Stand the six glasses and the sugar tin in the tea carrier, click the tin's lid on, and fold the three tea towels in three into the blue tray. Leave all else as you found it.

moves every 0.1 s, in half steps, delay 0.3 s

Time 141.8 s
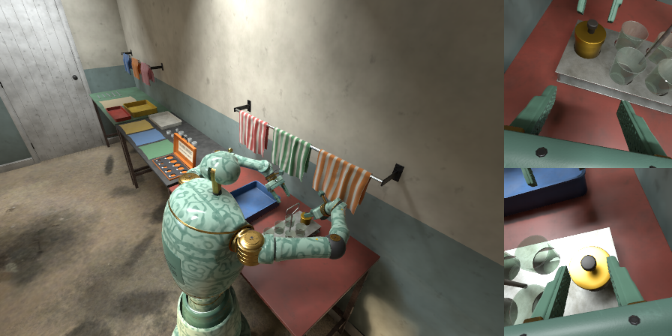C533 R581739511456571555578500562045e579691413 L551737538556563446429503429074e451694577

R510474464512518505500 L448468513486474479500
R508478462516522506500 L448468515486474479497e415492500
R505480461519526509500 L448468515485474477500e415490496
R503480462519526509505 L449468517485474477497e418488491
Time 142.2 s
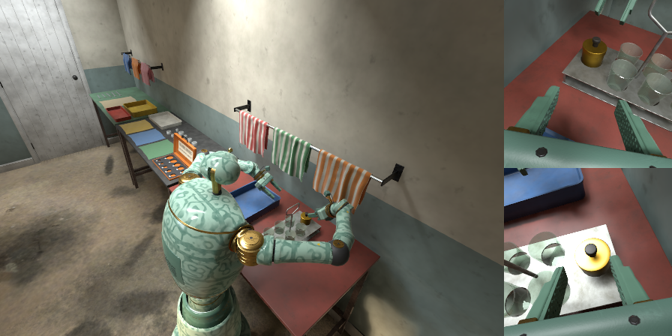C533 R585732503459568561582498557052e579689404 L540730542575547454445505417068e431695581

R503480462519526509500 L451470512486478479500e436472489
R503482462519528509500 L459472508489482483500e452458491
R505484461519528509500 L471480508492486488500e469466493
R505482461519526507500 L483488507494490493500
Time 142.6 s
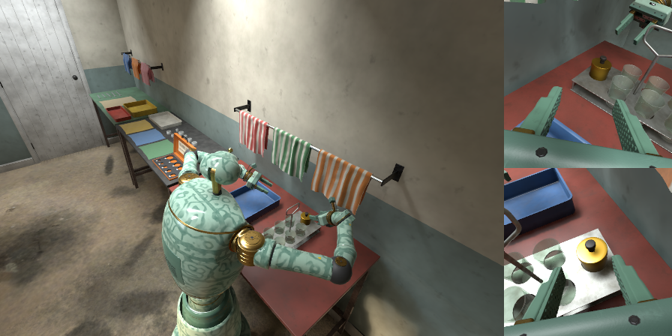C533 R586728495468557576591497540058e576691388 L529724546589530465463503407062e413693581

R504484465517524508500 L490496503497496497500
R504488472514520506503 L496498501499498498497
R505490480509514504500
R502492487507508502500
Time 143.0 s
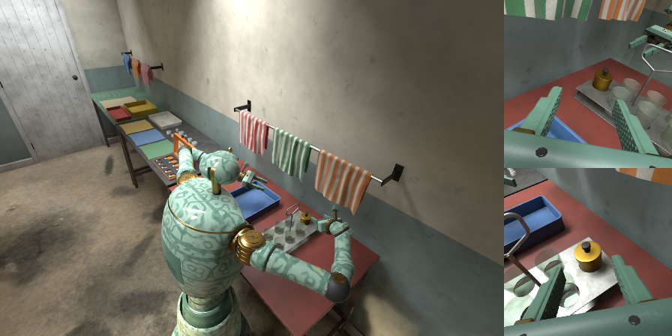C533 R588724487482544588598498521058e570693373 L523720547594521472472500404062e405686579

hold
hold
hold
hold
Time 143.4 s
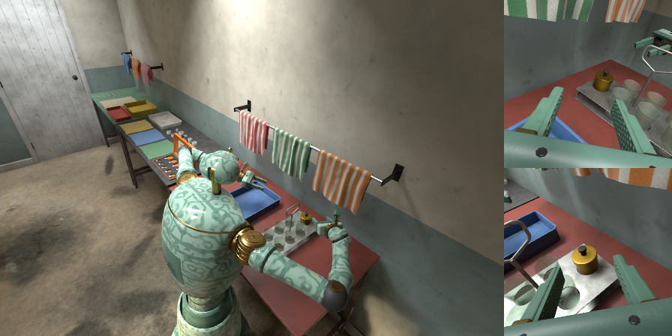C533 R588722483490537592599500511061e566693366 L523720547594520473472500404059e405686579

hold
hold
hold
hold
